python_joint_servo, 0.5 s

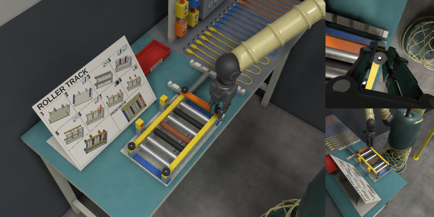R joints 155 26 37 118 -40 -61 152, 592 -105 90, 0 1 -100, -98 20 0, 23. Torso joints 405. Base. Camera 424 652 1151, 27 -51 -82, -88 -47 0
arm.servo_j([2.711, 0.448, 0.639, 2.067, -0.699, -1.066, 2.656])
arm.gripper.move(0.023)
torso.move(0.405)
base.move(0.000, 0.000, 0.000)

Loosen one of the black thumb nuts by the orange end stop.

arm.servo_j([2.635, 0.527, 0.747, 2.067, -0.796, -1.142, 2.243])
arm.gripper.move(0.014)
